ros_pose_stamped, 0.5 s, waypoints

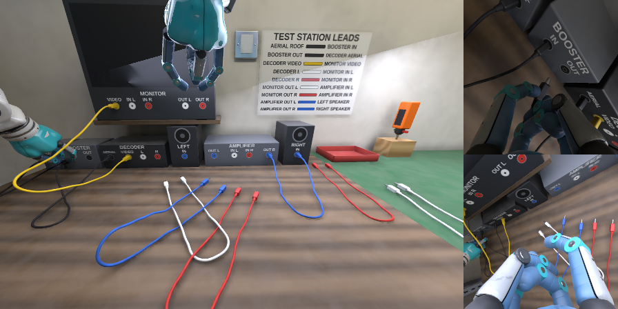R 478 71 1083, 60 26 -76, -69 -30 -65, 0, tips 0 17 97, 15 0 123, 0 -16 70, -15 0 123. L 599 501 886, 60 13 -79, 77 17 61, 0, tips 0 -17 96, 10 0 121, 0 16 69, -10 0 121. Base. Head 0 20. Camera 170 0 1060, 94 0 -35, 0 -100 0
right_pose: {position: {x: 0.4780, y: 0.0711, z: 1.0833}, orientation: {x: -0.783, y: 0.514, z: -0.192, w: 0.291}}
right_gripper: {position: 0.0000}
right_thumb: {thumb_x: 0.0000, thumb_y: 0.0169, thumb_z: 0.0967}
right_index: {index_x: 0.0154, index_y: 0.0000, index_z: 0.1231}
right_middle: {middle_x: 0.0000, middle_y: -0.0163, middle_z: 0.0700}
right_ring: {ring_x: -0.0151, ring_y: 0.0000, ring_z: 0.1231}
left_pose: {position: {x: 0.5990, y: 0.5011, z: 0.8857}, orientation: {x: 0.593, y: 0.738, z: 0.252, w: 0.201}}
left_gripper: {position: 0.0000}
left_thumb: {thumb_x: 0.0000, thumb_y: -0.0169, thumb_z: 0.0961}
left_index: {index_x: 0.0100, index_y: 0.0000, index_z: 0.1214}
left_middle: {middle_x: 0.0000, middle_y: 0.0162, middle_z: 0.0695}
left_ring: {ring_x: -0.0100, ring_y: 0.0000, ring_z: 0.1212}
base: {forward: 0.0000, left: 0.0000, turn_left: 0.000}
head: {pan: 0.002, tilt: 0.352}

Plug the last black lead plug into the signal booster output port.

right_pose: {position: {x: 0.4781, y: 0.0710, z: 1.0836}, orientation: {x: -0.783, y: 0.514, z: -0.192, w: 0.291}}
right_thumb: {thumb_x: 0.0000, thumb_y: 0.0237, thumb_z: 0.0853}
right_index: {index_x: 0.0153, index_y: 0.0000, index_z: 0.1231}
right_middle: {middle_x: 0.0000, middle_y: -0.0171, middle_z: 0.0788}
right_ring: {ring_x: -0.0150, ring_y: 0.0000, ring_z: 0.1231}
left_pose: {position: {x: 0.6283, y: 0.4953, z: 0.8674}, orientation: {x: 0.640, y: 0.694, z: 0.241, w: 0.223}}
left_thumb: {thumb_x: 0.0000, thumb_y: -0.0232, thumb_z: 0.0850}
left_index: {index_x: -0.0067, index_y: 0.0000, index_z: 0.1107}
left_middle: {middle_x: 0.0000, middle_y: 0.0169, middle_z: 0.0782}
left_ring: {ring_x: 0.0072, ring_y: 0.0000, ring_z: 0.1108}
base: {forward: 0.0001, left: 0.0000, turn_left: 0.000}
